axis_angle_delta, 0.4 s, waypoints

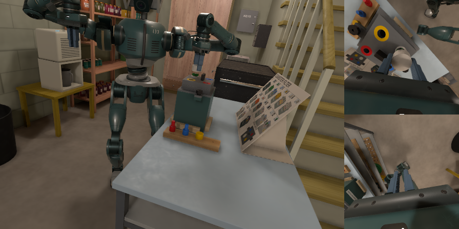R 335 -315 316, 0 0 -100, -50 -87 0, 13. L 369 245 275, 0 0 -100, -100 -1 0, 48. Base. Camera 1315 -106 433, -89 24 -39, 21 97 13

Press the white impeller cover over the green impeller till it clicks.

right position: 0.0 0.1 0.1
left position: 0.4 -0.5 0.0; rotation: -0.71 -0.35 0.61 0.1; gripper: 3.7
base: 0.0 0.0 0.0
